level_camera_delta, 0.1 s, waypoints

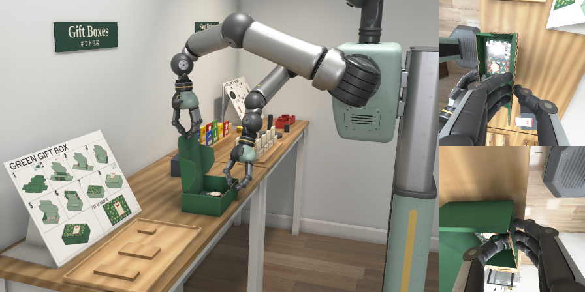R 65 574 1655, -26 90 -36, 94 14 -32, 8, tips 0 -14 145, 23 11 147, 0 11 147, -23 13 147. L -104 382 1633, 8 100 -3, -95 8 30, 1, tips 0 10 145, 23 -8 147, 0 -8 147, -23 -9 147. Base. Camera 1408, 0 25 97, 100 -2 0

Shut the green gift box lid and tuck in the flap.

R501500500500500499493t500504500i500497500m500497500r500496500 L501500500500500500499t500496500i500503500m500504499r500504500 B501500500
